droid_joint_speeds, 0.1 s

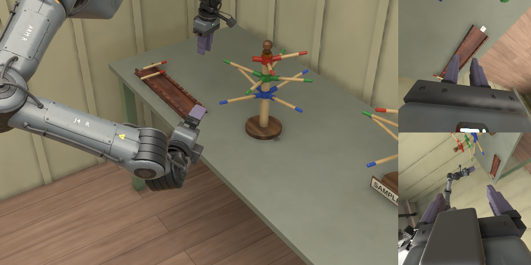R joints -35 73 6 105 -46 57 126, 309 -307 410, 11 98 -18, -33 -14 -93, 94. L joints 63 78 -106 120 -61 -21 -80, 235 398 246, -13 3 -99, -45 -89 3, 27. Torso joints 619. Base. Camera 494 -1316 1156, -13 79 -59, 99 14 -3

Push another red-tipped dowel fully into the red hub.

[0.01, 0.00, -0.01, 0.00, 0.00, 0.00, 0.00, 0.00, -0.40, 0.24, -0.17, -0.40, 0.56, 0.21, 0.24, 0.72, 0.000, 0.000, 0.000, 0.00]
